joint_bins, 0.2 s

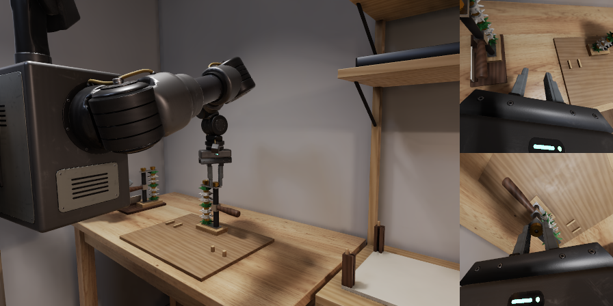R joints 107 1 -115 71 -72 24 110, 596 -61 196, 0 0 -100, -76 65 0, 24. L joints 105 72 -122 121 -27 -16 -81, 540 347 170, 61 -35 -71, -50 -87 0, 33. Torso joints 802. Base. Camera -258 -667 418, 84 53 -11, 53 -84 -2

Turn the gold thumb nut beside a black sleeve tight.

129 128 126 129 130 129 152 33 128 128 128 128 128 128 128 76 128 128 128 128
